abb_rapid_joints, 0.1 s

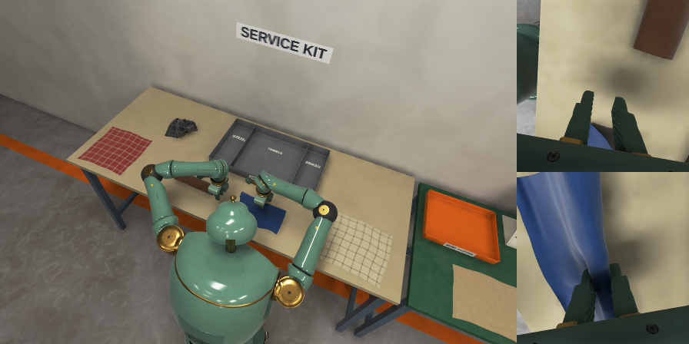R joints 134 11 -105 96 -97 93 -36, 506 2 69, 7 -1 -100, 100 -3 7, 17. L joints 120 51 -83 122 148 -124 24, 455 207 89, 1 1 -100, 100 -4 1, 22. Torso joints 157. Base. Camera -241 -193 1287, 59 18 -78, 37 -93 7
T_ROB_R: MoveAbsJ [134.2,10.7,-105.2,96.5,-97.0,93.1,-35.7], vmax, fine, tool0;
T_ROB_R: g_MoveTo 17.2;
T_ROB_L: MoveAbsJ [120.4,51.3,-83.4,122.5,147.9,-123.9,23.9], vmax, fine, tool0;
T_ROB_L: g_MoveTo 22.4;
Set_torso [157.3];
Set_base [0.0,0.0,0.0];

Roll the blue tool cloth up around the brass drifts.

T_ROB_R: MoveAbsJ [135.7,10.1,-105.5,92.8,-97.5,93.7,-38.8], vmax, fine, tool0;
T_ROB_R: g_MoveTo 8.2;
Set_base [0.0,0.1,0.0];
